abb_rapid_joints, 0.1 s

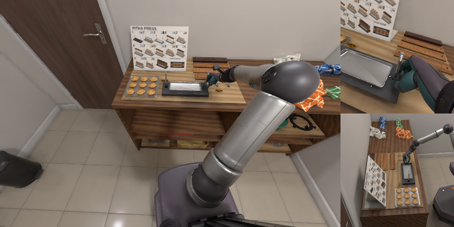R joints 51 38 25 86 35 35 -38, 609 -200 59, 9 44 -89, 98 -21 0, 8, tips 15 31 124, 15 63 126, 7 45 63, -10 42 56, -22 42 51. Torso joints 542. Base. Camera 16 139 600, 60 -10 -80, -17 -98 0
MoveAbsJ [51.4,37.8,25.3,86.3,34.9,35.2,-38.2], vmax, fine, tool0;
g_MoveTo 7.9;
Set_thumb [15.1,31.1,124.2];
Set_index [15.2,62.6,125.6];
Set_middle [6.8,45.4,62.6];
Set_ring [-10.0,42.5,56.1];
Set_little [-21.9,42.0,50.7];
Set_torso [541.7];
Set_base [0.0,0.0,0.0];

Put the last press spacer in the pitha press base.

MoveAbsJ [51.4,38.0,25.3,86.2,34.8,35.2,-38.1], vmax, fine, tool0;
g_MoveTo 0.0;
Set_thumb [15.2,36.6,122.7];
Set_index [16.7,56.6,124.1];
Set_middle [6.7,45.4,62.5];
Set_ring [-10.1,42.7,55.9];
Set_little [-21.3,41.5,51.0];
